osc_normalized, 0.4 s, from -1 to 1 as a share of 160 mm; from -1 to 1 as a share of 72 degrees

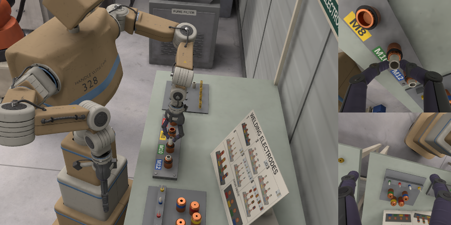R 318 -343 275, 0 0 -100, -50 87 0, 126, tips 0 -74 146, 0 74 147. L 356 123 95, -3 -15 -99, 98 -20 0, 15, tips 0 16 145, 0 -16 146. Base. Camera 758 -942 1245, -27 70 -66, 92 39 4

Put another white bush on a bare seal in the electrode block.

[0.000, -0.005, -0.002, 0.000, 0.000, 0.000, -1.00, 0.000, 0.000, 0.000, 0.000, 0.000, 0.000, -0.006, -0.036, -0.040, 0.102, -0.023, 0.000, 0.99, 0.000, 0.000, 0.000, 0.000, 0.000, 0.000, 0.000, 0.000, 0.000]
